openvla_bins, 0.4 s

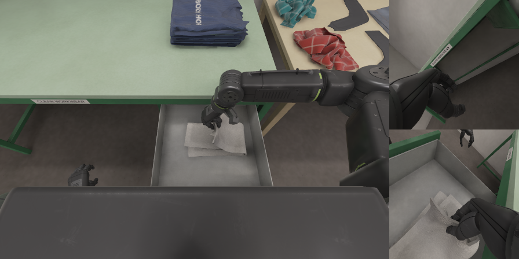R 80 -11 586, 40 43 81, -91 15 38, 3, tips 13 31 104, 18 45 106, 3 49 104, -11 40 102, -23 71 92. L -396 175 601, -18 7 98, 38 92 1, 35, tips 13 -16 104, 18 -63 105, 3 -63 105, -10 -63 102, -23 -65 92. Base. Head 0 63. Camera 1270, 0 -45 -89

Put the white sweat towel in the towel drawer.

103 138 148 127 145 119 0 128 128 128 128 128 128 128 128 128 128 128 128 128 128 128 128 128 128 128 128 128 111 128 128 128 128 128 128 128 128 128 128 128 128 128 128 128 128 128 128 128 128
